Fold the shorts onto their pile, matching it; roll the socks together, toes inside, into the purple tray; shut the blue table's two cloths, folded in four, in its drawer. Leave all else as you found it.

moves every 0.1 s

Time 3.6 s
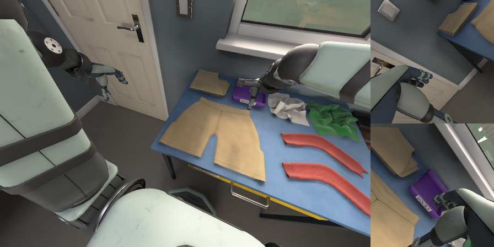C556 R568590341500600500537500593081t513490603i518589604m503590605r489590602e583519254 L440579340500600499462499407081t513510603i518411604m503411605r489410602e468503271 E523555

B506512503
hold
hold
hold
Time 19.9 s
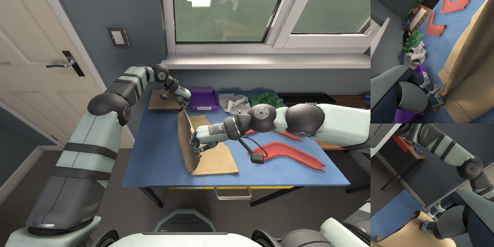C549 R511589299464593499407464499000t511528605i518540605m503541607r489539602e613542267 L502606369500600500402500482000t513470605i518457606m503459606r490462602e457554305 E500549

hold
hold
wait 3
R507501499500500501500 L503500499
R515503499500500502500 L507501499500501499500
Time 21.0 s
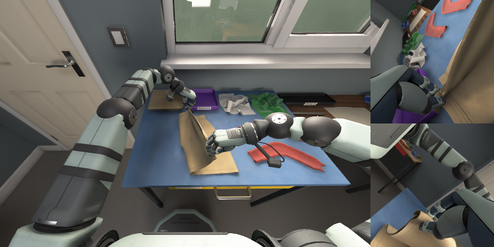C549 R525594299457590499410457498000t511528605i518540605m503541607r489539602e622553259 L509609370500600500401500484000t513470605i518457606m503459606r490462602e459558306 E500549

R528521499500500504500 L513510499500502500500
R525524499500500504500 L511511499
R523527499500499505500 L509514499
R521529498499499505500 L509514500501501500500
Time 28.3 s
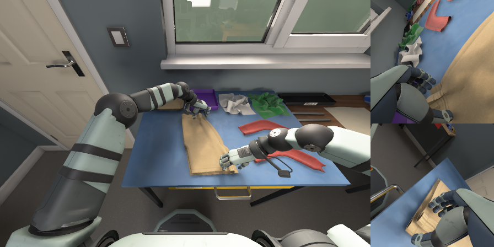C549 R549622298496600500400496497053t512507604i518572605m504572605r489572602e624556256 L524623368501600500404501471053t512494604i517428605m503428605r490428602e462553304 E500549

R515503495500499497500 L512501501501496497500
R517502496500499497500 L514501501502495497500
R518500498 L515500500502495497500
R519499499 L516499499501495497500
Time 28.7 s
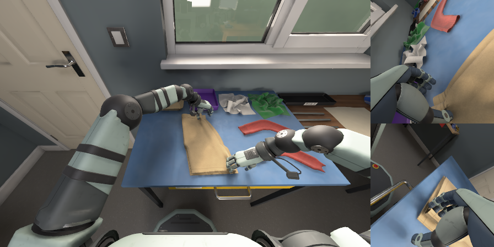C549 R557623297499600500400499496053t512507604i518572605m504572605r489572602e626559252 L530623369505600502407506464053t512494604i517428605m503428605r490428602e465555303 E500549

R518499499 L515499498501496497500
R513499499500503499500 L510499498501495497500
R507498500500506499500 L505497497501495498500
R503495502500509499500 L501493496501494499500
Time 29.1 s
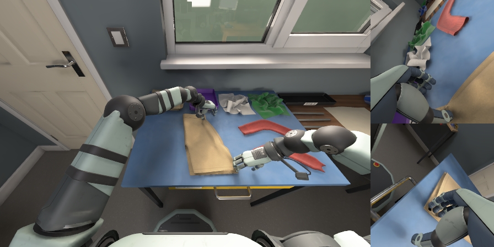C549 R562623297500600500400500500053t512507604i518572605m504572605r489572602e628563248 L535623368508600504410509458053t512494604i517428605m503428605r490428602e466554303 E500549

R501492504500511499500 L499491494500493500500
R500488506500513500500e502508496 L497488491500493500500
R500484509500514500500e501504498 L496485489500494500500
R500481511500514500500e500499500 L495482487500494500500
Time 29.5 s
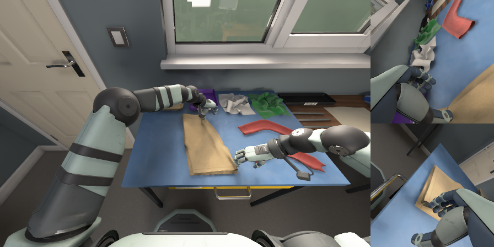C549 R563619300500600500402500518053t512507604i518572605m504572605r489572602e628566246 L534618365508600505414509450053t512494604i517428605m503428605r490428602e465547301 E500549

R499480512501513499500 L494480485500493500500
R499483510500510500500 L493482487500494501500
R499486508500507500500 L494486490500496501500
R500492505500504500500 L497493494
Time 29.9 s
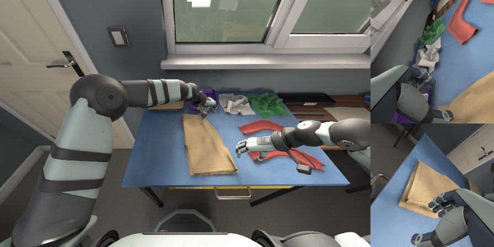C549 R563612305500600500405500533053t512507604i518572605m504572605r489572602e628564247 L532612361507600506418509443053t512494604i517428605m503428605r490428602e462538297 E500549

hold
R499499499
hold
hold
hold
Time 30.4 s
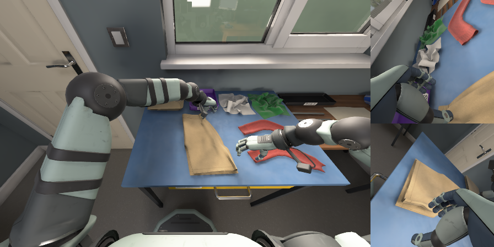C549 R563611306500600500406500534053t512507604i518572605m504572605r489572602e628563247 L532611360506600505418508443053t512494604i517428605m503428605r490428602e462537296 E500549

hold
L499499500
hold
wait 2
R496499503500503500500 L491499494499498500500
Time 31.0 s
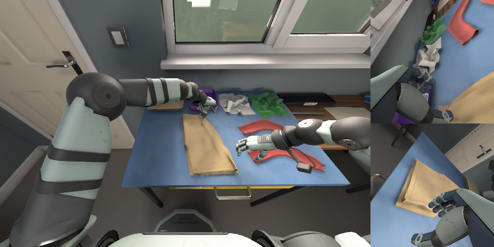C549 R563611306500600500406500534053t512507604i518572605m504572605r489572602e628563247 L532611360506600505418508443053t512494604i517428605m503428605r490428602e462537296 E500549

R491500508500506500500 L481499489499495500500
R486500513500509499500 L470499483499492501500
R483500516501512499500 L464499479498490501500
R482500518501514500500 L464499477497489501500
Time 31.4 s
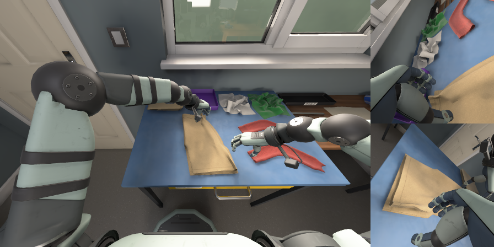C549 R559611311501600500411501545053t512507604i518572605m504572605r489572602e626558251 L521611354505600504425506435053t512494604i517428605m503428605r490428602e455530292 E500549

R482500518500514500500 L467500478498489502500
R483501518500514500500 L473500478498489502500
R483501518501513500500 L478499478498489502500
R482501518501513500500 L484499479498489502500
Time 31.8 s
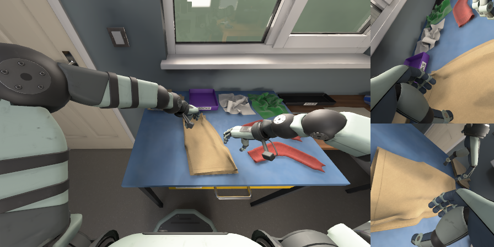C549 R552612319501600500421501562053t512507604i518572605m504572605r489572602e621550259 L510611345502600502436503423053t512494604i517428605m503428605r490428602e449523286 E500549

R482502517501514500500 L489500479498489502500
R482506517500515500500e483489525 L494505480498488501500
R483510517500516500500 L497511480499487500500
R483516517501516500500 L499519480500486500500
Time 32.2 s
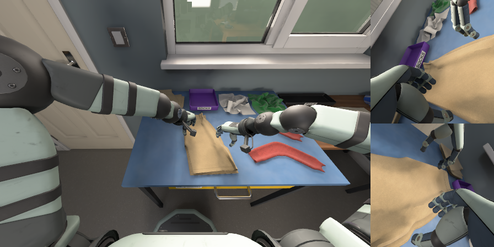C549 R544614326500600499436501577053t512507604i518572605m504572605r489572602e614545269 L507613337501600500450500413053t512494604i517428605m503428605r490428602e451519282 E500549

R483520515501515500500 L498524481500486500500
R486519512501512500500 L499522484500489500500
R490514509501509500500 L499517489500492500500
R495507504 L499509494
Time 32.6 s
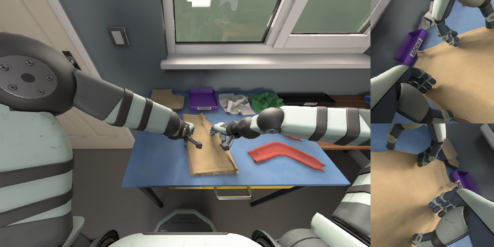C549 R539622332500600500451500587053t512507604i518572605m504572605r489572602e605543279 L507622331501600500465500406053t512494604i517428605m503428605r490428602e458521282 E500549

R498502500500502500500
hold
hold
hold
